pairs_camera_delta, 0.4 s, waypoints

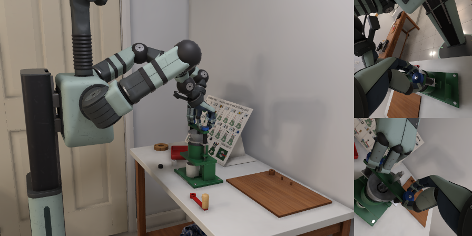R 114 34 1394, -1 97 24, 90 -10 43, 24, tips 13 20 105, 20 56 106, 5 57 106, -8 36 47. L 67 10 1495, 0 97 24, 29 -23 93, 24, tips 11 -20 104, 20 -57 106, 5 -57 105, -8 -36 47. Base. Camera 609, 0 -97 -24

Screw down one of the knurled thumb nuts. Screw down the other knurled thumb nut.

R: position x=+0 y=+1 z=-1 rotation rx=+0.3 ry=-47.1 rz=-11.1 grip=+5 thumb thumb_x=-1 thumb_y=-3 thumb_z=+0 index index_x=+0 index_y=+4 index_z=+0 middle middle_x=+0 middle_y=+4 middle_z=+0 ring ring_x=+0 ring_y=+0 ring_z=+0 | L: position x=+0 y=+1 z=+0 rotation rx=+0.1 ry=-43.1 rz=-10.5 grip=+5 thumb thumb_x=+1 thumb_y=+3 thumb_z=+0 index index_x=-1 index_y=-4 index_z=+0 middle middle_x=+0 middle_y=-4 middle_z=+0 ring ring_x=+0 ring_y=+0 ring_z=+0 | base forward=+0 left=+0 turn_left=+0.0
